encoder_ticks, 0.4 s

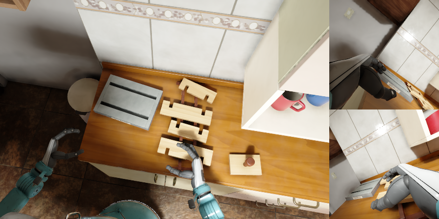R joints -24 51 -6 128 23 0 85, 392 -196 90, 36 89 -29, 93 -30 21, 75, tips 15 3 125, 21 92 126, 4 94 125. L joints -24 35 -9 125 24 3 81, 392 174 82, 46 -88 -10, -88 -44 -14, 63, tips 15 -8 124, 21 -85 126, 4 -85 125. Torso joints 346. Base. Camera 202 -178 1044, 36 5 -93, 16 -99 1
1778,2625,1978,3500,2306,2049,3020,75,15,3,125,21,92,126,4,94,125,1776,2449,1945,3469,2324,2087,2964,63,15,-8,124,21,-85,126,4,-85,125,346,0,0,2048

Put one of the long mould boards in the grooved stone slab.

1833,2684,1982,3538,2282,1841,2988,62,15,15,124,21,85,126,4,87,125,1980,2429,1807,3504,2258,1911,2879,31,15,-24,124,21,-70,126,4,-70,125,346,0,0,2048
